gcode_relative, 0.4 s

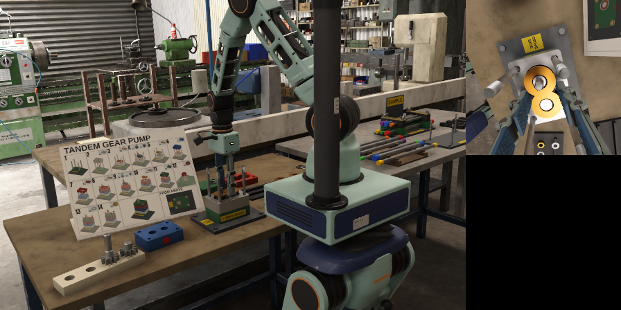R 436 54 110, 0 0 -100, 100 -1 0, 43. Base. Camera -723 800 608, 80 -54 -27, -57 -82 -5

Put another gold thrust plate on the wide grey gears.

G91 G1 X-0.7 Y-0.1 Z-6.9 A0.0 B0.0 C0.0 S39.7
